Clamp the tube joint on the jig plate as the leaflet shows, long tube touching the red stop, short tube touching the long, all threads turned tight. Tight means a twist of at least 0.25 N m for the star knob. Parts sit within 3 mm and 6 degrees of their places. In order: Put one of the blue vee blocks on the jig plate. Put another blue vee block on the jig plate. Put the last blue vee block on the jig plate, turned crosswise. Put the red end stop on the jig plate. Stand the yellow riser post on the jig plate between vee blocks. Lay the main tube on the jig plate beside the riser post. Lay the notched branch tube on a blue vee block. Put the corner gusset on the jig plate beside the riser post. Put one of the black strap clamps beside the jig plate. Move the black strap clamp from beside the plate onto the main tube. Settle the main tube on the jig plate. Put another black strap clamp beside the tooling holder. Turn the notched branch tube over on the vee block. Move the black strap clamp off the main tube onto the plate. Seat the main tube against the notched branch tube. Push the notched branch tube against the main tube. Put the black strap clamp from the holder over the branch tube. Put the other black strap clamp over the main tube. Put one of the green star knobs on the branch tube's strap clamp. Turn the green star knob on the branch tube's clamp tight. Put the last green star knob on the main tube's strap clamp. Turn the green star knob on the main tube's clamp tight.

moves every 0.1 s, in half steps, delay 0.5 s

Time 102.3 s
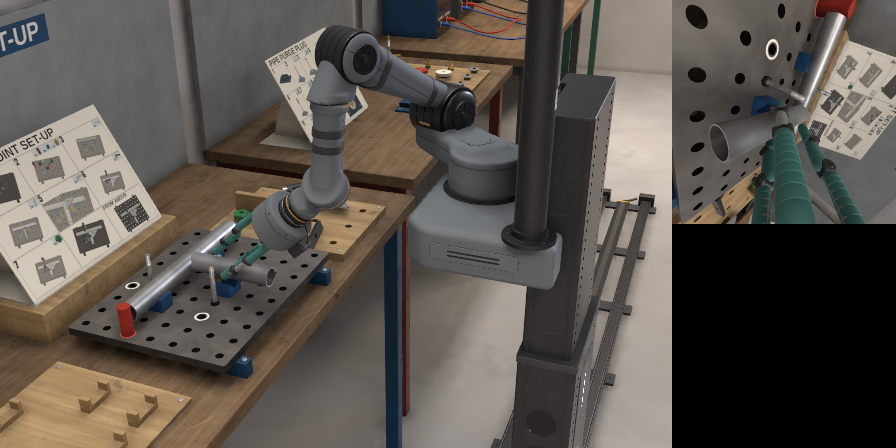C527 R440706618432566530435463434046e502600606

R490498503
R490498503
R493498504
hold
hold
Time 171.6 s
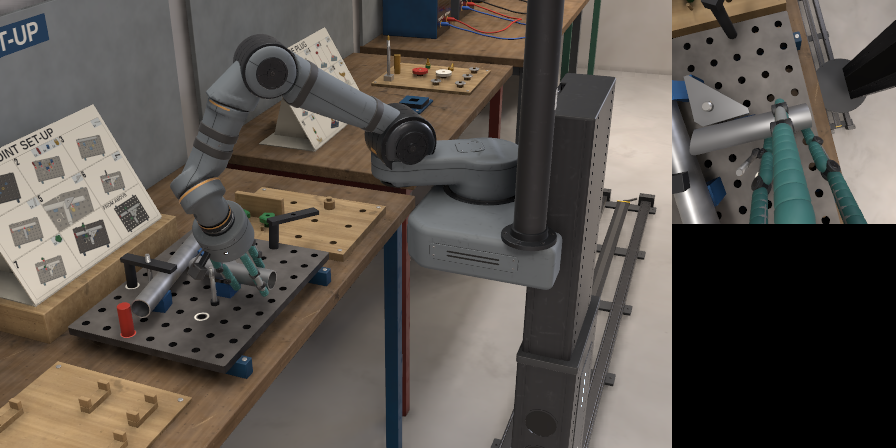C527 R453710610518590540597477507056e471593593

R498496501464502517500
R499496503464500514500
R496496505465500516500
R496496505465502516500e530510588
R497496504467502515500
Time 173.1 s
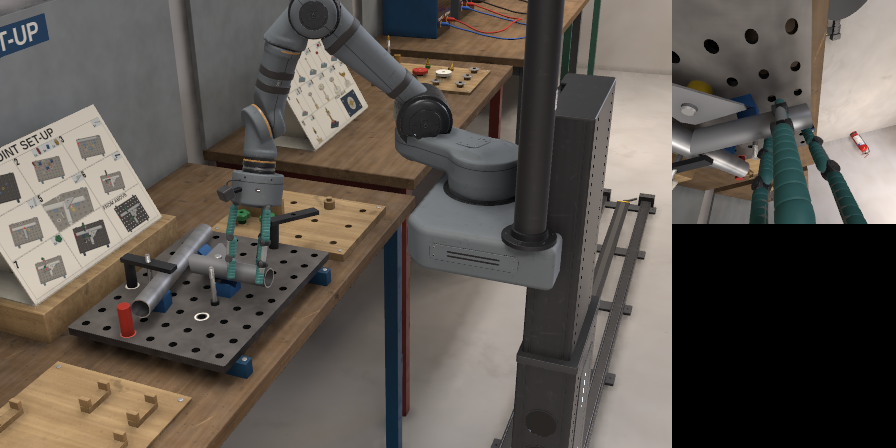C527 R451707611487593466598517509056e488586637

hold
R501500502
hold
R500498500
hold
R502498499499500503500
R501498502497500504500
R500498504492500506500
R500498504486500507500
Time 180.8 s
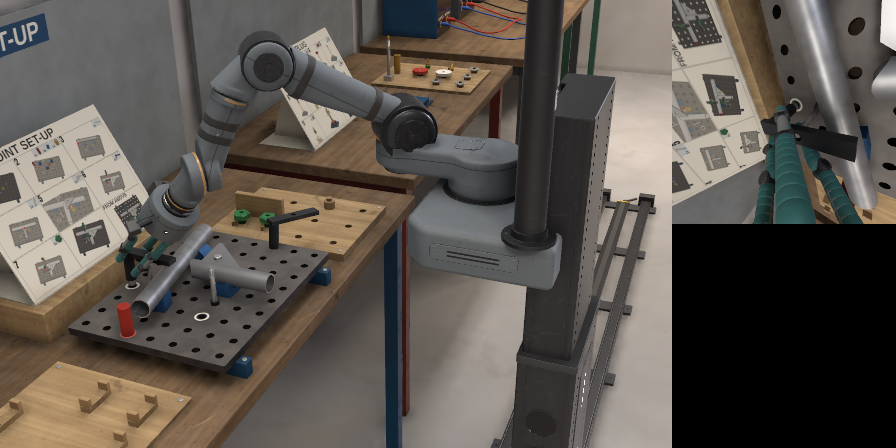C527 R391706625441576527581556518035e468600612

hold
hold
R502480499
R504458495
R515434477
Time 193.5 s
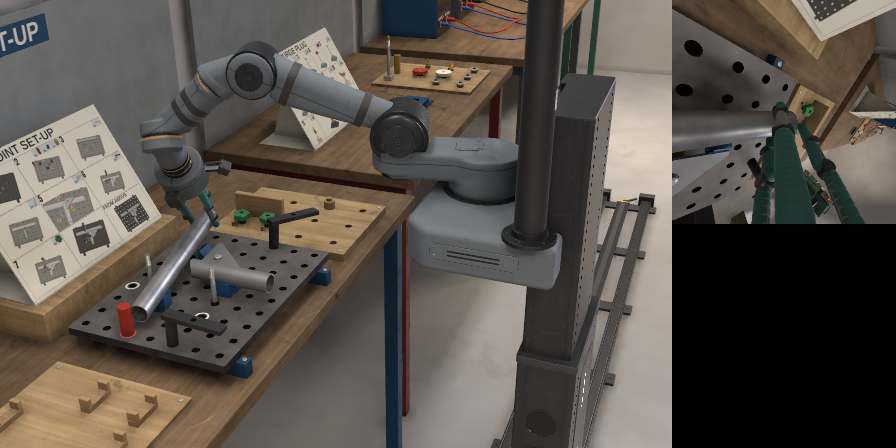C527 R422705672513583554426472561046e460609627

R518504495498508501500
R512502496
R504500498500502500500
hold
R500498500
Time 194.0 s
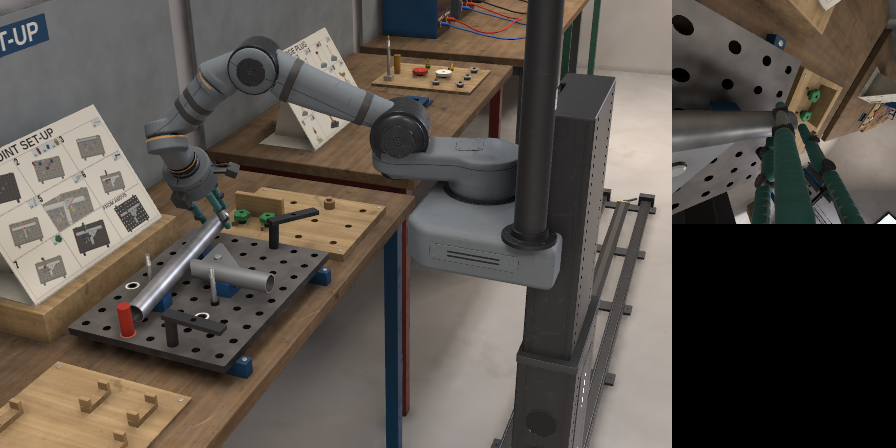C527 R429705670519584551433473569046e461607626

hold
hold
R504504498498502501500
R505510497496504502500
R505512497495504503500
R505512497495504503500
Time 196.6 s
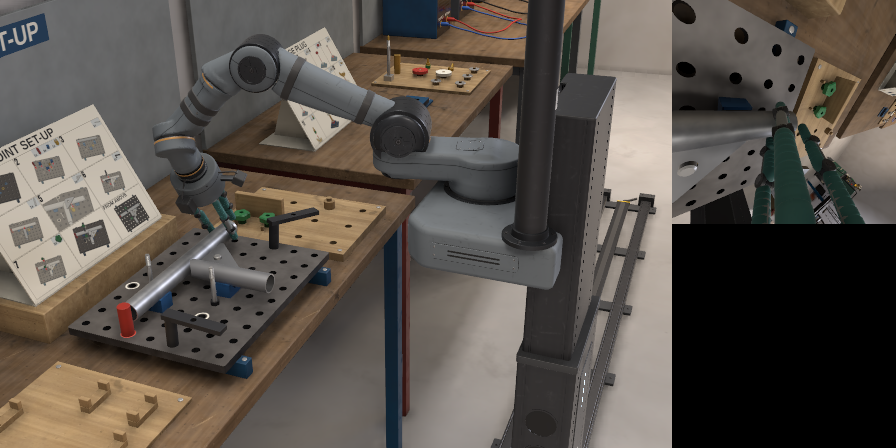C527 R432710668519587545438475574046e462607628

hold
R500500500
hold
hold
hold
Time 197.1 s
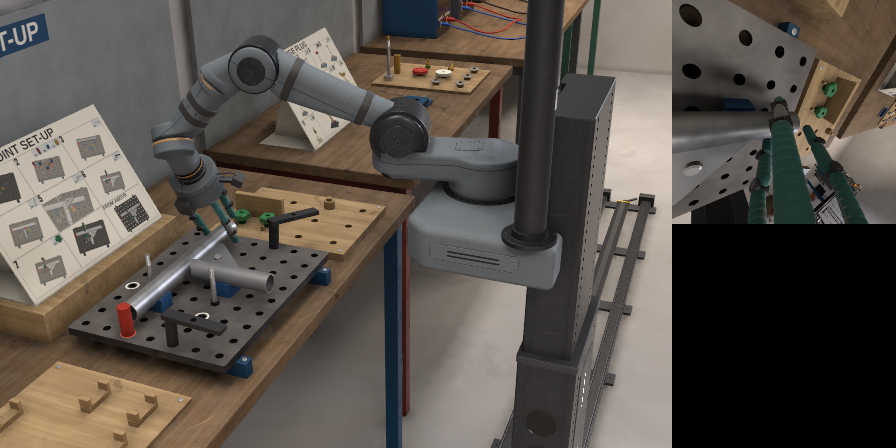C527 R431710667519587545438475574064e461607627

R498486496
R497470490
R499452476498498501500
R505446466498494501485
R513460460500490504500
R523486457498488505469
R524498463498490505500
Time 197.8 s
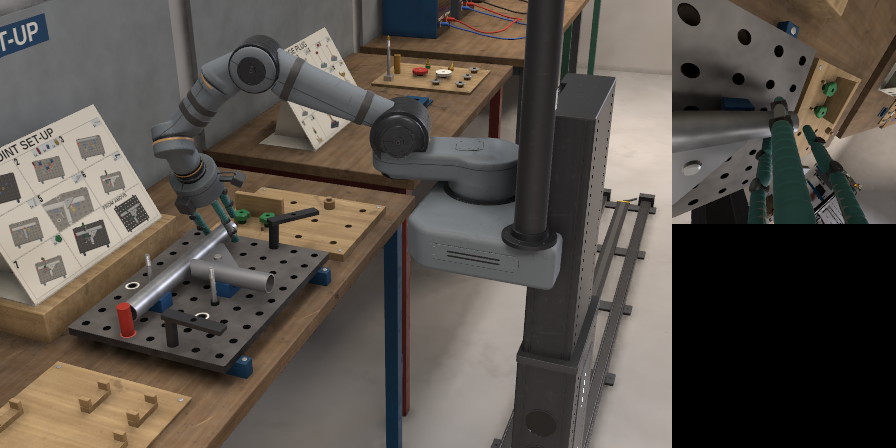C527 R431708666519587545438475574064e462605627

R522500468497490504476
R529500456498486505500
R541498436498480510500
R553496419497474513500
R557496414499472512500
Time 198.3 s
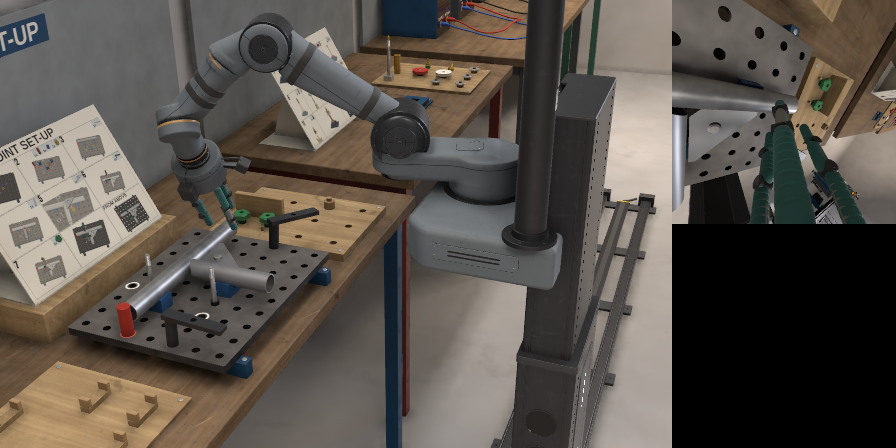C527 R434699657513588545433474570044e469593620

R561498412499472512500
R558500416499474512500
R547500433500480509500
R534500453501486506500
R527502461502490504500
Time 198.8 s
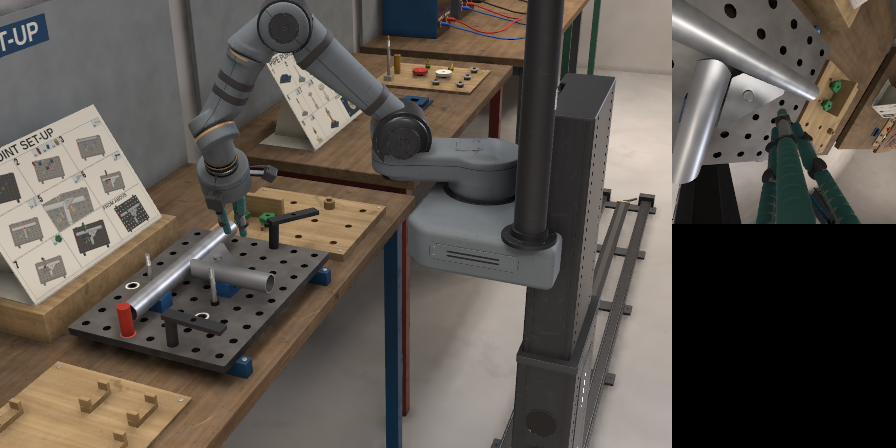C527 R445699641496589545424468557024e481582610

R527502461502490504500
R530500453504486507500
R535498446505484509500
R541500445505482509500
R537510449504484507500e544518464
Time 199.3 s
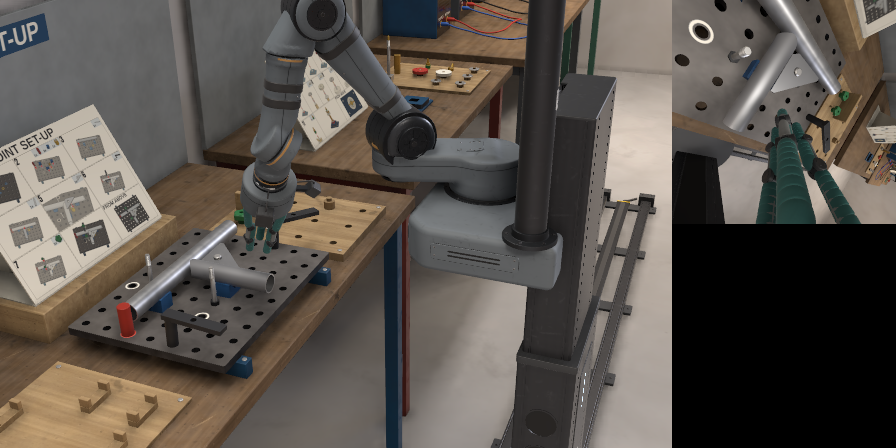C527 R457698623478587544418459540024e490577598

R529522456503488505500e532528461
R518530473501492502500e513528469
R505528488e499524485
R499518498499500498500e495512498
hold
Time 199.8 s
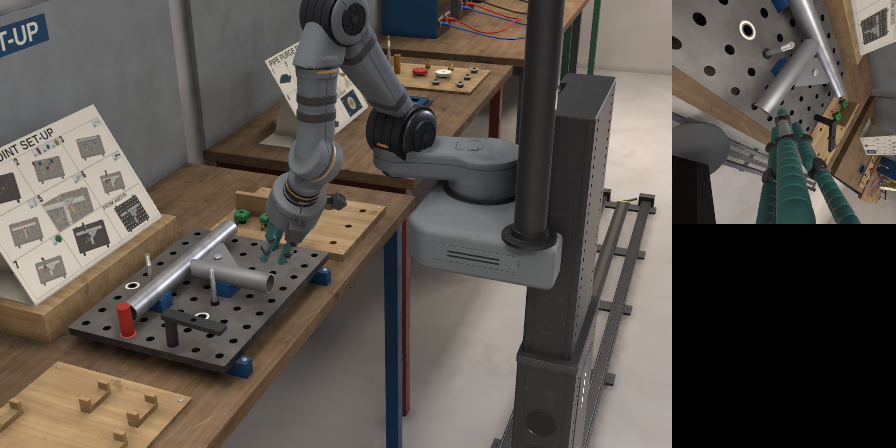C527 R466698610464583543417451526024e502579588

hold
hold
hold
R499512503
R498524505
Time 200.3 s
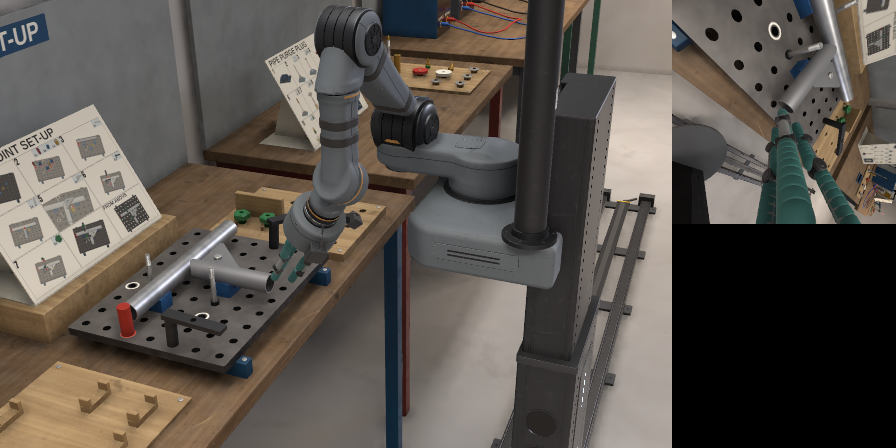C527 R469704605461582542417449521024e503585583

R498534505
R497536506
R492528506
R488516506
R488506506499498498500
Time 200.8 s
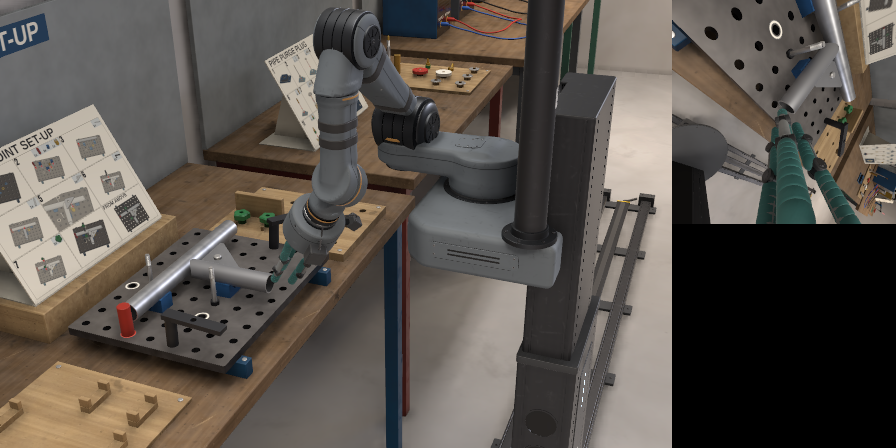C527 R469706605461582542416449521024e502587582

R488502504
R491500505
R491500505
R491498505
R491500505
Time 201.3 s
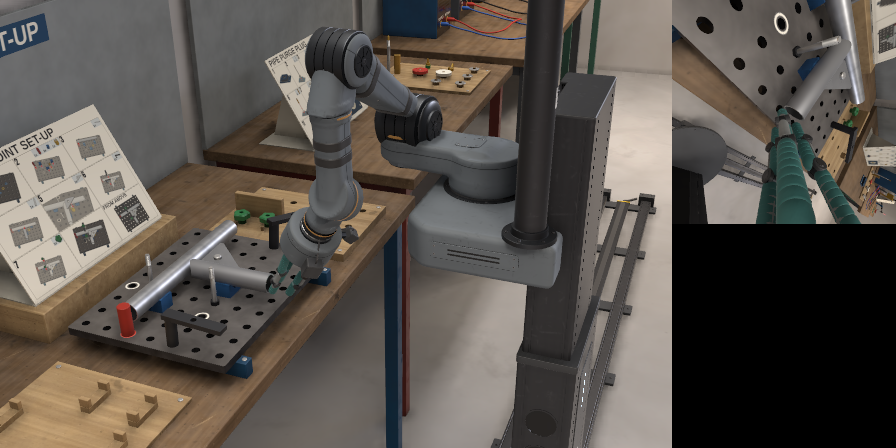C527 R467712607461582542416450521024e499593582

R491500505
R493500504
R494500501
hold
hold
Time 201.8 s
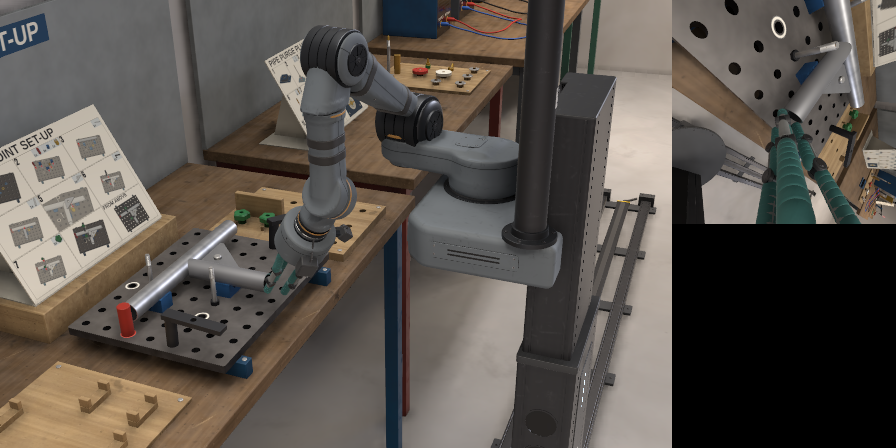C527 R464712608462582542416450521024e497593584

hold
R495500503
hold
hold
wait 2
R505500497
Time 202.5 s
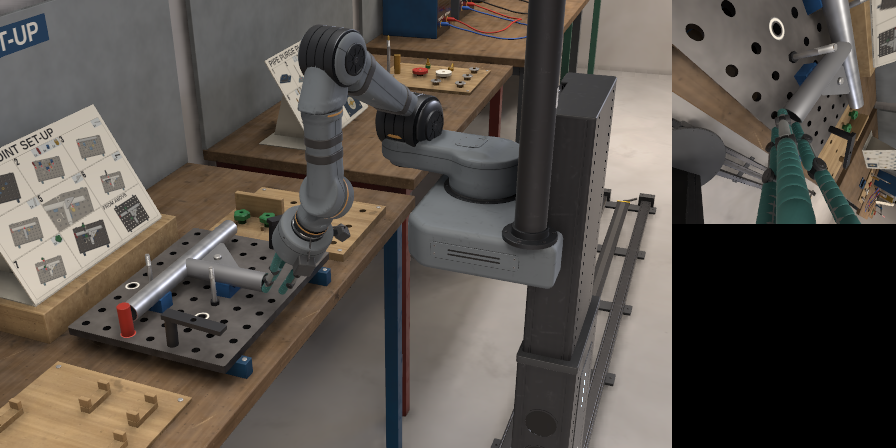C527 R464712609462582542416450521024e496593584

R514496493
R518470491e535474520
R512442496499504503500e543454543
R492444515496524505500e513458547
R474462532492546506509
R473482543492558506500
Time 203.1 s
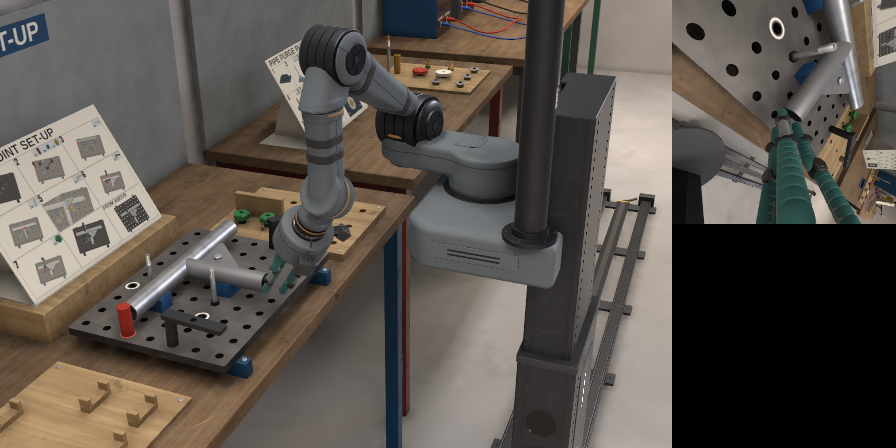C527 R465712608462582542416450521024e498592584

R487492554496560505524
R510494567498558501500
R528494576499558498515
R539496575499558498500
R543498566499560498500
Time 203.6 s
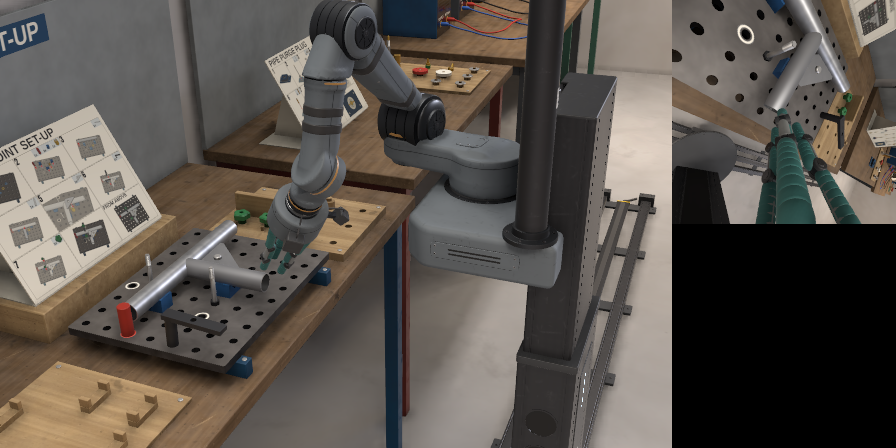C527 R462701613471583547428448546031e499584595

R542496555498560496500
R540496547496560497500
R533498537494560501500
R528498528493560504500
R524496521493558504500
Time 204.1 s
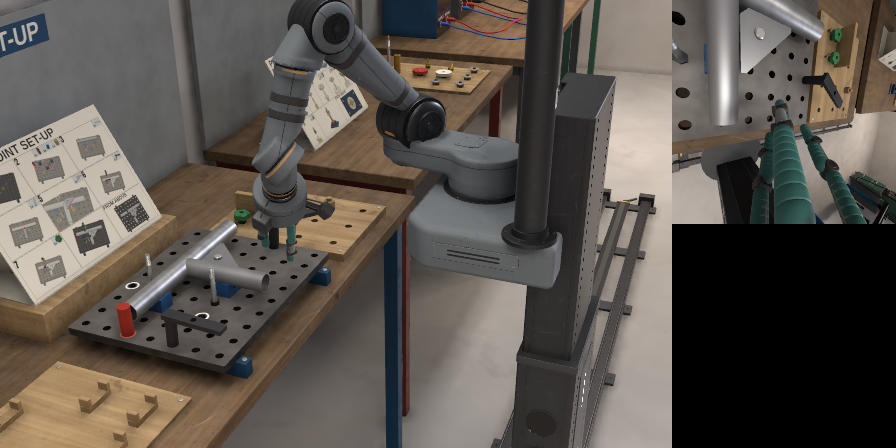C527 R469700631500584554462450578054e491584606

R522496516491558505500
R520498512491560505500
R516498510491560505500
R513498507489558506500
R509496504488558506500
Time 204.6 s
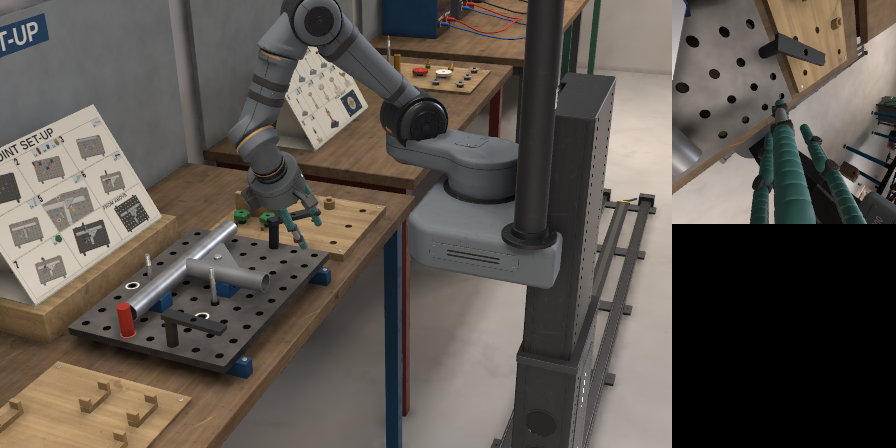C527 R478699641527587541510455589054e487584620

R505496504488558508500
R501498506488558508500
R497498506487558509500
R493496508487558509500
R491496509487558509500
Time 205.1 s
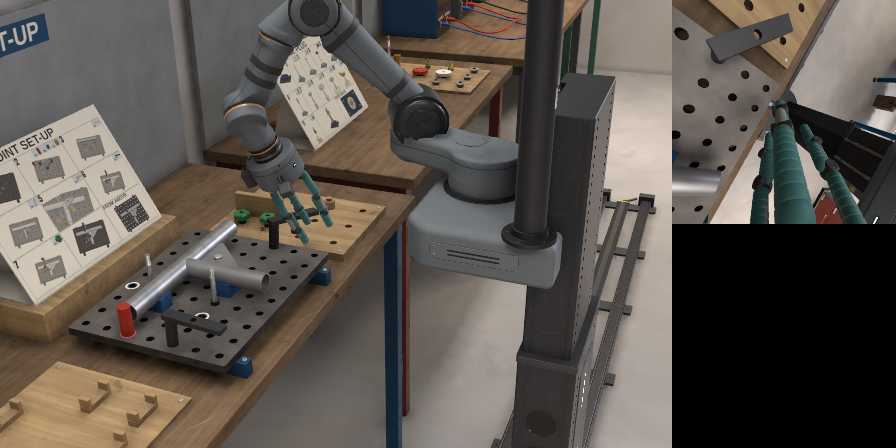C527 R482698643539591513559465573054e489583635

R489496513485558510500
R486496516486558512500
R484496522487558514500
R484496526487558514500
R485494532487558514500
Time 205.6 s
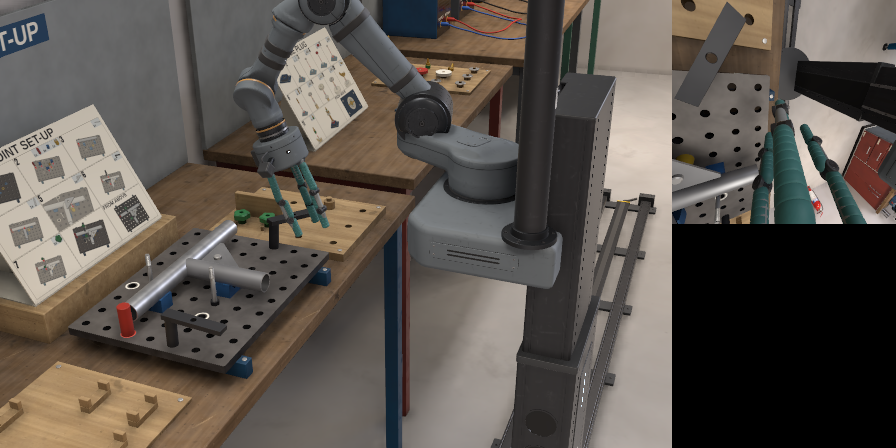C527 R480697645530594483591477534054e495582650

R485494537488556515500
R488494542486556516500
R492494549487558518500
R494494557489558517500
R501494563491556518500
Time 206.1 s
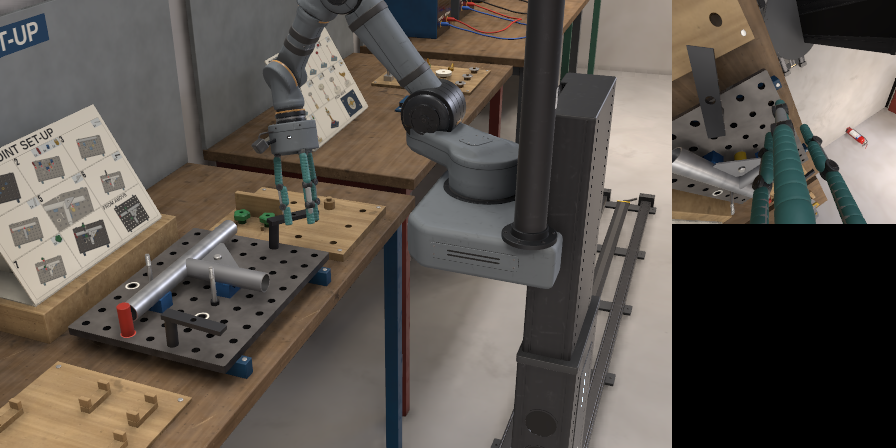C527 R476696651504592462598489484054e505580664

R503496563491554518500e561506540
R501506554492548515500
R495514539493536513500
R488520515497520506500
R486522498
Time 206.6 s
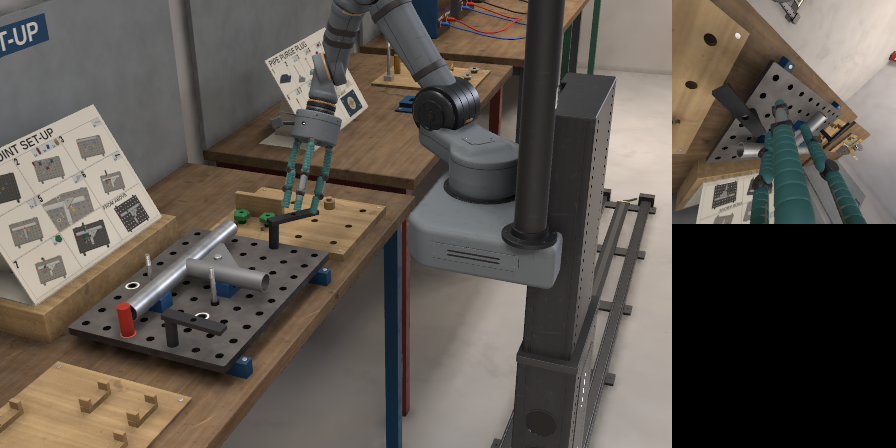C527 R474694665468586459577498437054e519580676

R489514492
hold
hold
hold
hold
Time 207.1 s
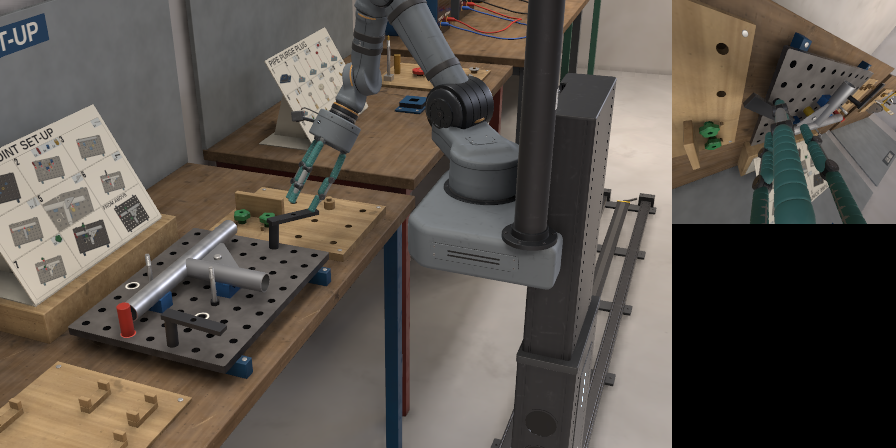C527 R472698673451580466557500418054e524583683

R494510497
R485522492
R477532490
R473536487500498500500
R477532487
R483526489
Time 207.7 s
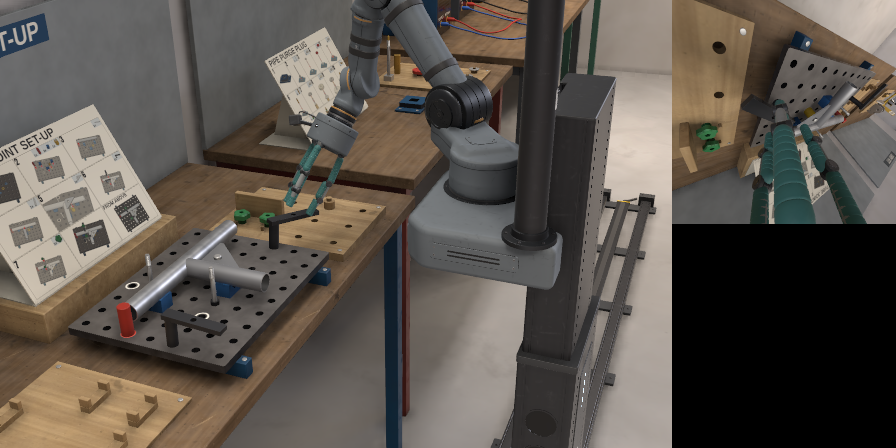C527 R472699673451580466557501418054e522584683

R487520493
R491514496
R496506497
R499502498
hold
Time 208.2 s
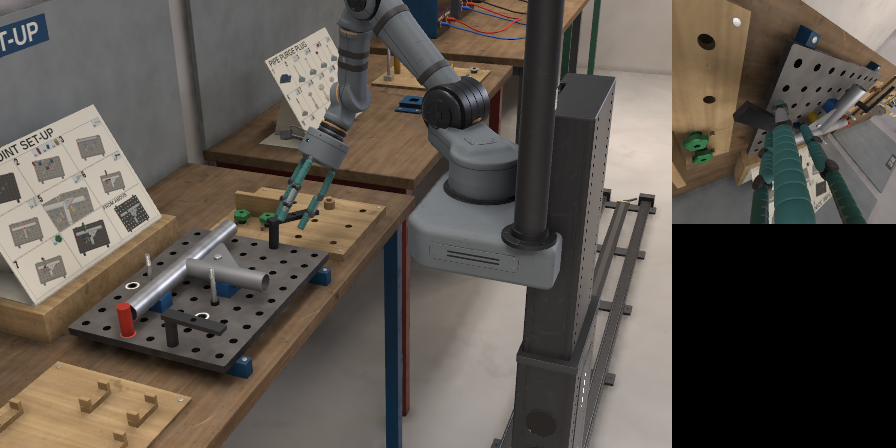C527 R466707670452580465558500419054e514591685

R500500500500500500472
hold
hold
hold
hold
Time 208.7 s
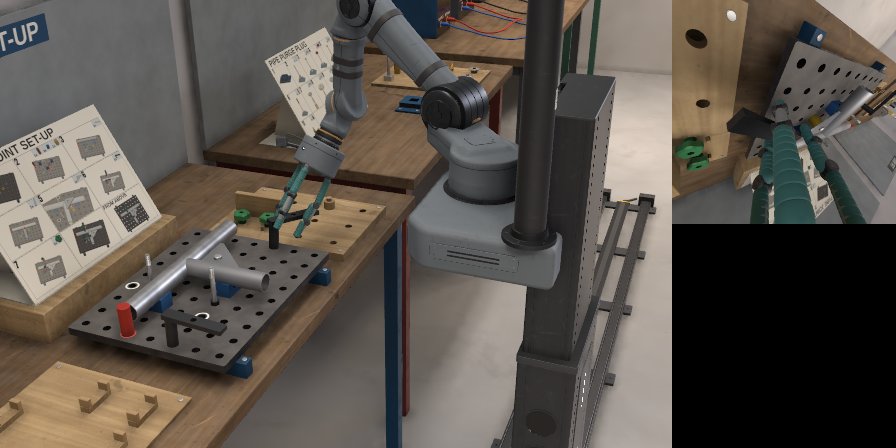C527 R464710669451580466558501419054e512593685

hold
hold
hold
R500498500
R500486500
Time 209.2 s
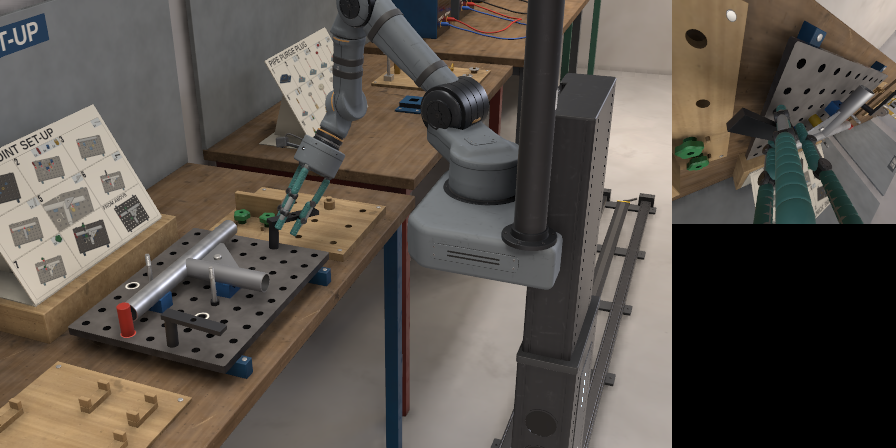C527 R464710669451580466558501419036e512593685

R500472500
R502468499
R502470499
R500482500
hold
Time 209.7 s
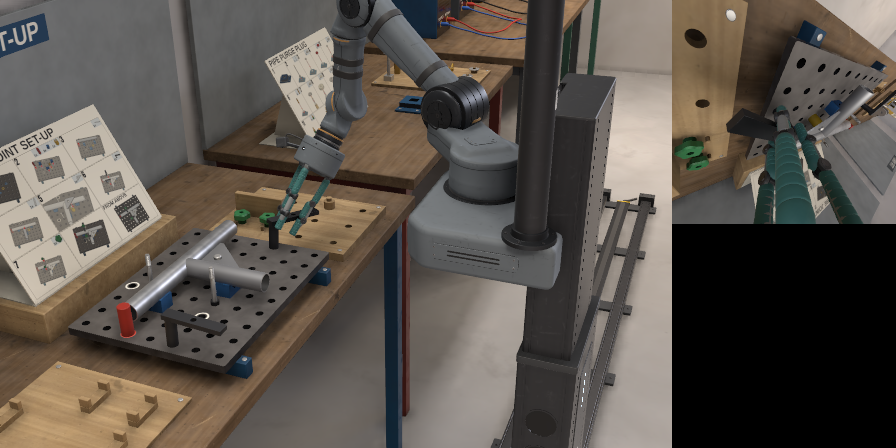C527 R464710669451580466558500419035e512592685

R500498500
hold
hold
hold
R500480500
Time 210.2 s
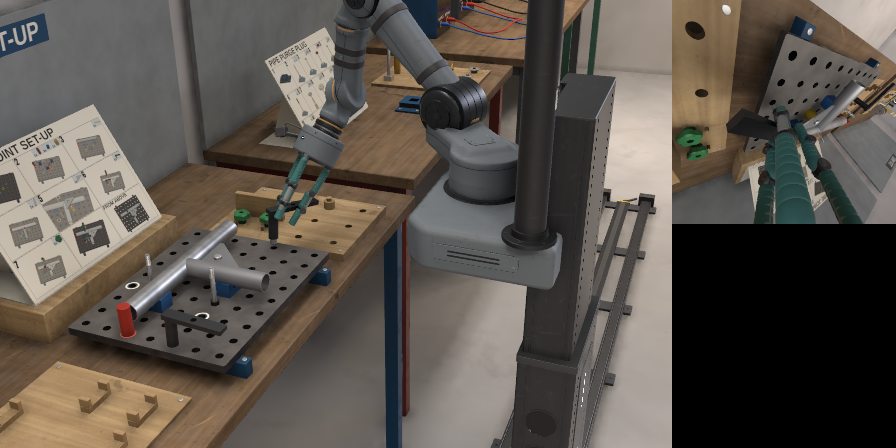C527 R464704668452581466558500419035e514588682

R495460496
R480440479503496505500
R462428461507490510500
R445430445507486510500
R437442435506484508500
R441462420502482504500
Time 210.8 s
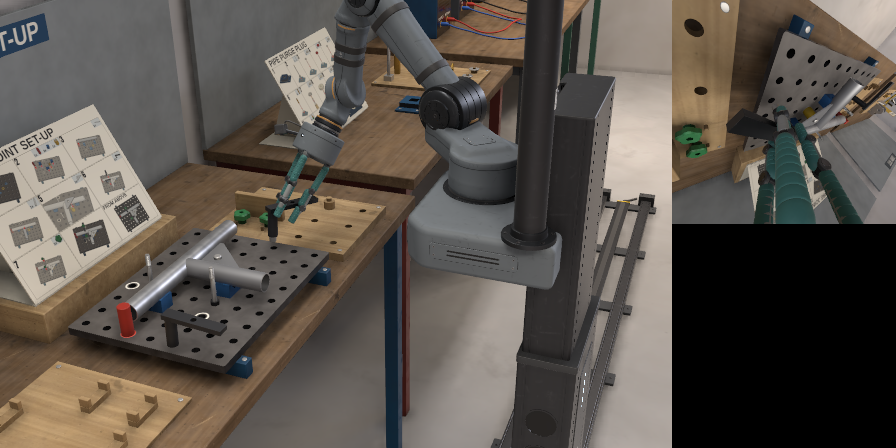C527 R464700668451580466558500419035e516585680

R450478407497480499500
R453490400499480498500
R451492401502480499500
R453494400504478498500
R456498401504478498500
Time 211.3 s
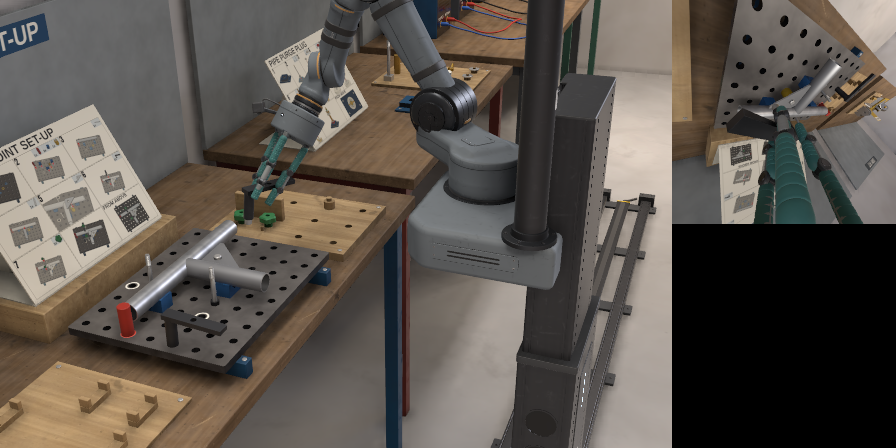C527 R450684653451579464568508427035e515576664

R458506400504478498500
R463514402504476498500
R474536410502478495500
R483556423500482491500
R490562446500486491500
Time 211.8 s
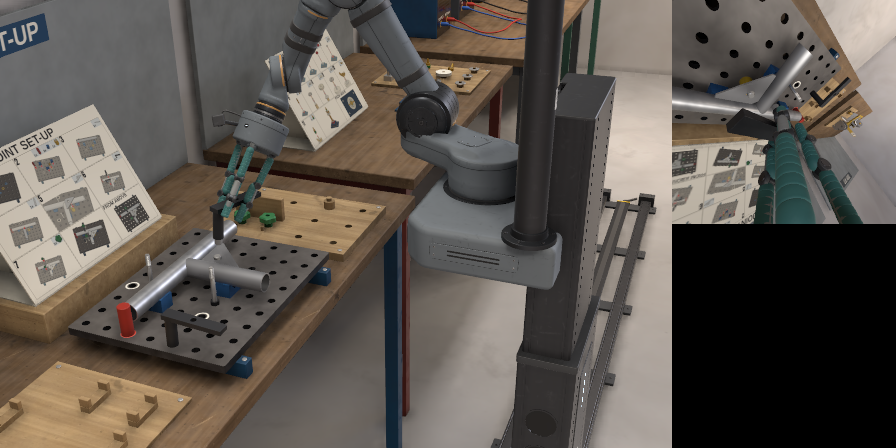C527 R438683626462581456581507442035e502576649

R495556469499492494500
R499542489499496498500e473534500
R502528499e489524506
R503512505
hold
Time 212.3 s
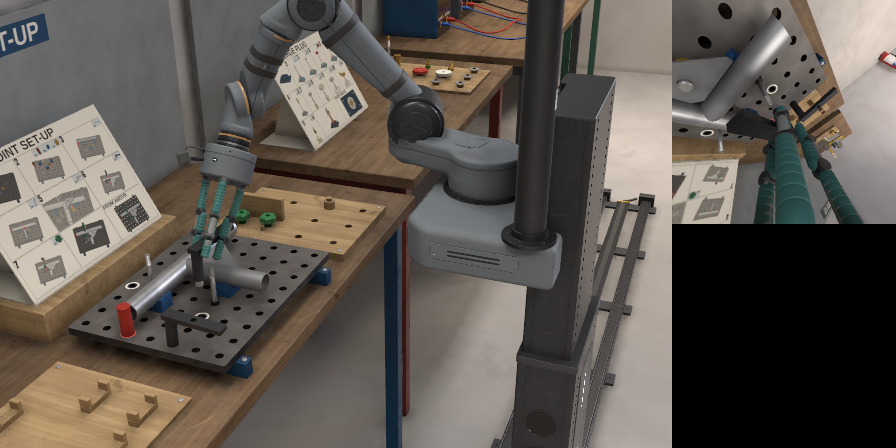C527 R432695603476584451591501458035e485585637

hold
hold
hold
hold
R502504499
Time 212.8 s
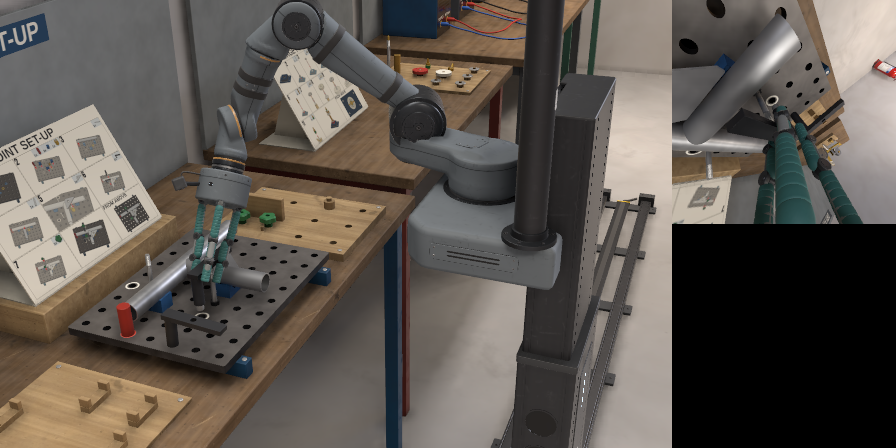C527 R431702602478584451592500460035e481590638

R504510498
R502514499498500501500
R500516500
R500514500
R502512499
hold
R502502499
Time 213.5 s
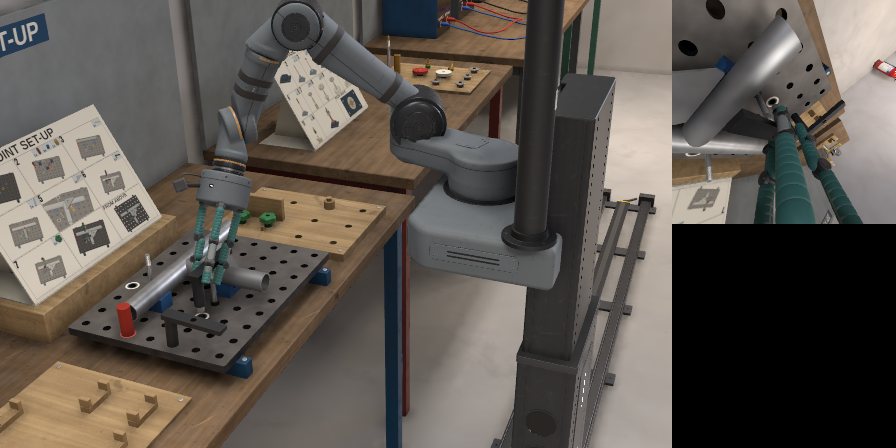C527 R432704601478584451592500460035e480592638

R500498500500500500500
R500498500
hold
R500502500
R500506500
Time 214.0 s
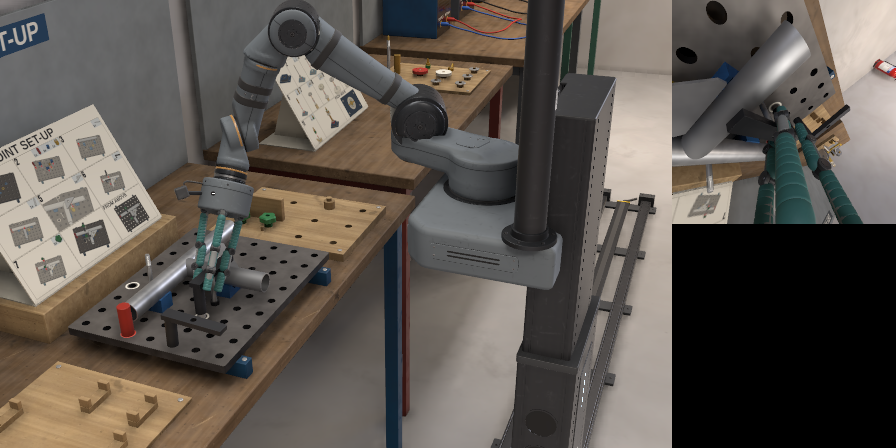C527 R432707601478584450592501460035e479594638

R500508500
R500508500500500500518
hold
hold
hold
hold
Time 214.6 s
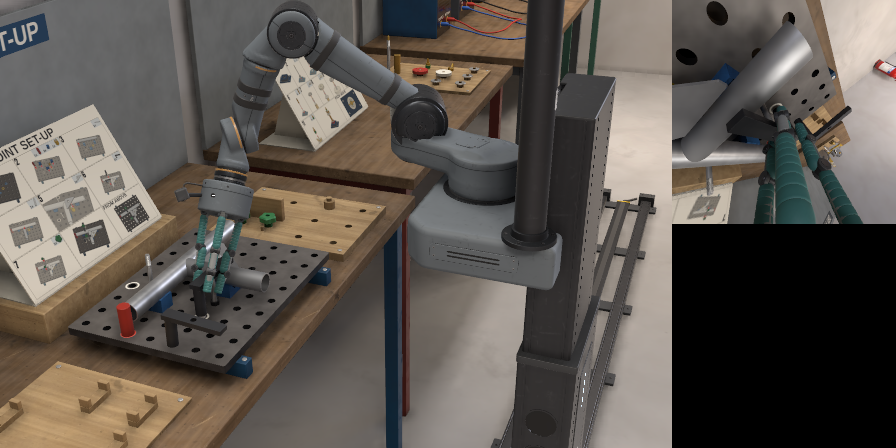C527 R432708601478584450592500460035e478595638

R500502500
hold
hold
hold
R504488507
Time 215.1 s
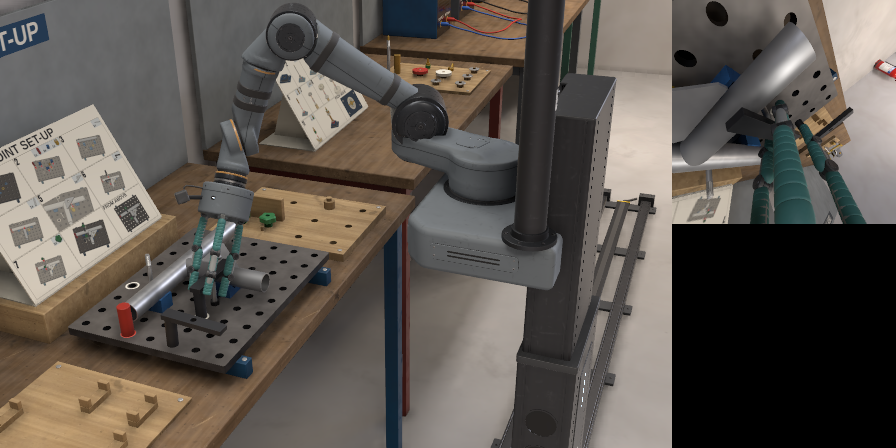C527 R432709601478584450592501460053e478595638

R507474514
R509458518504500503500
R511450512512498505500
R503466476528494510500
R495488437544490516500
R491498417551486521500
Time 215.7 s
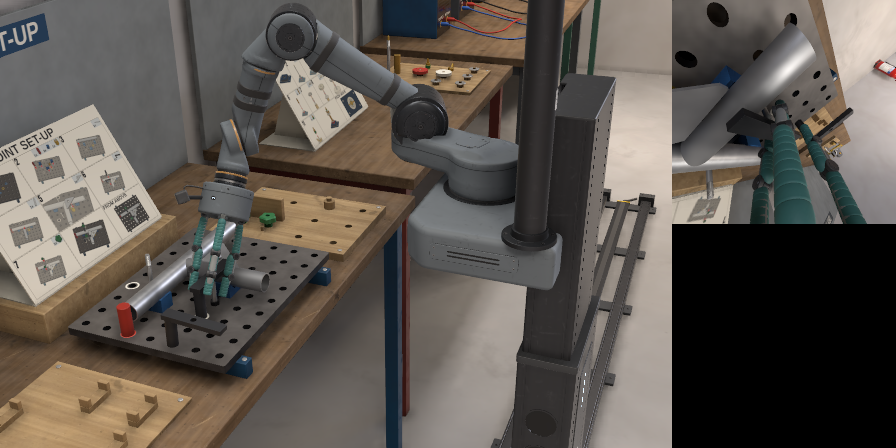C527 R432708602478584450592501460054e479593639

R493498416552486523500
R498496422552486523500
R499494424553484524500
R501492423553484524500
R504492426553484524500
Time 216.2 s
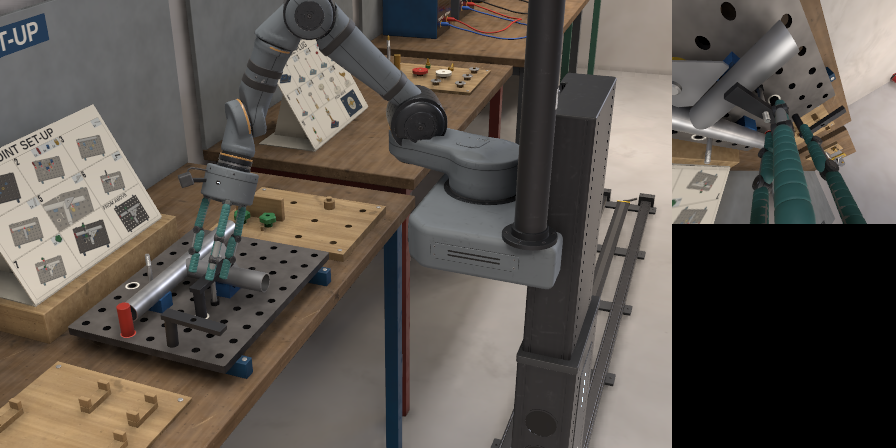C527 R433699596471591469592518467054e487582622

R508490433550486524500
R508490442548488523500
R499500460539492518500
R491512478527496513500
R484520495513498507500
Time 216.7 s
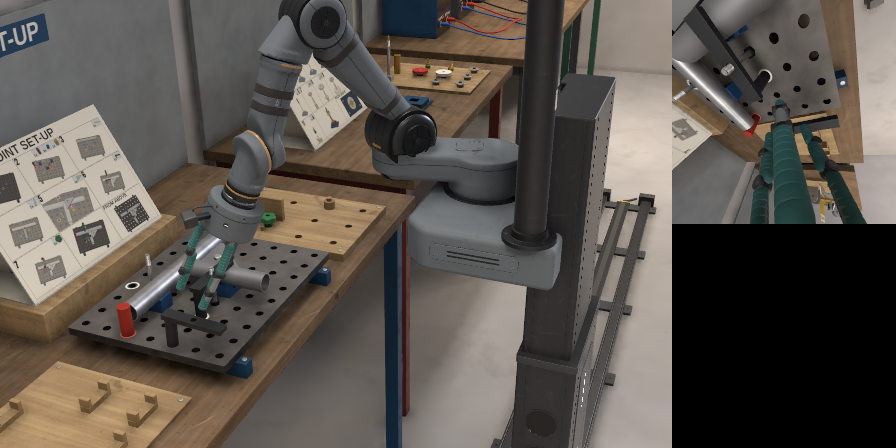C527 R432698576453588506588547495054e490580584

R484518504
R492510506
hold
hold
hold
